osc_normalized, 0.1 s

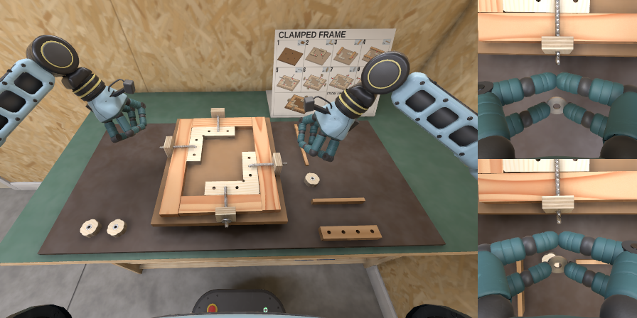R 458 -163 148, -2 43 -90, 100 3 -1, 0, tips 19 -6 108, 19 8 108, -19 15 109, -19 -14 109. L 519 263 148, 1 -42 -91, -100 -3 0, 0, tips 19 5 108, 19 -8 108, -19 -15 110, -19 14 110. Base. Head 0 52. Camera 129 0 528, 61 0 -79, 0 -100 0

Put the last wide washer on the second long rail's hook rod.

[-0.001, 0.001, -0.004, 0.028, 0.000, 0.000, 1.00, 0.000, 0.000, 0.000, 0.000, 0.000, 0.000, 0.000, 0.000, 0.000, 0.000, 0.000, 0.000, 0.001, -0.001, -0.005, -0.028, 0.002, 0.001, 1.00, 0.000, 0.000, 0.000, 0.000, 0.000, 0.000, 0.000, 0.000, 0.000, 0.000, 0.000, 0.000, 0.000, 0.000, 0.000, 0.000, 0.000]
